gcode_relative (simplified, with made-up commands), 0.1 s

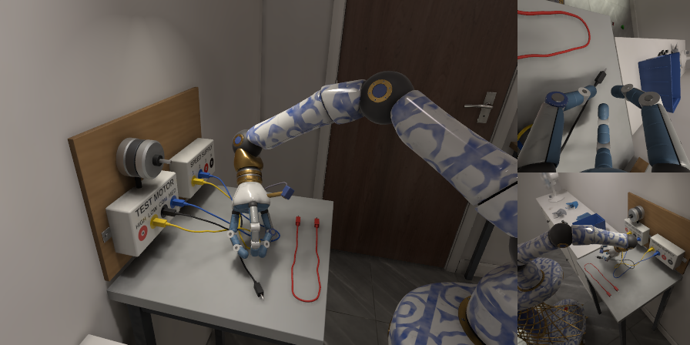R 516 87 65, -48 54 -70, 39 84 38, 26, tips 0 -21 147, 18 11 146, -18 10 147. Camera 206 516 505, 52 -74 -43, -81 -58 2

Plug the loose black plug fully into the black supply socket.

G91 G1 X-1.9 Y1.2 Z-5.7 A0.6 B0.5 C1.3 S26.4
